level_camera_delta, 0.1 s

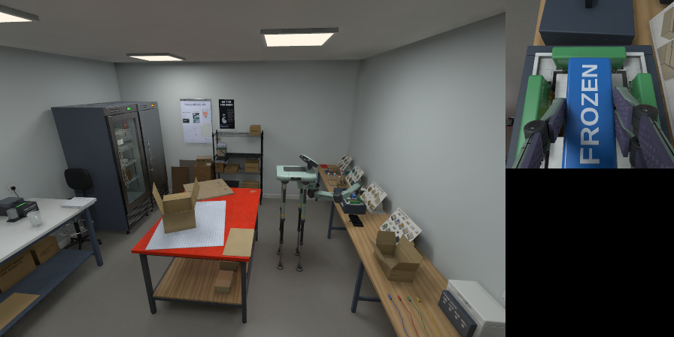R 1249 1249 2590, 7 80 59, 99 0 -12, 49. Base. Camera 2255, 0 33 94, 100 0 0

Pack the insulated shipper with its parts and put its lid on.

R500504500500500500488
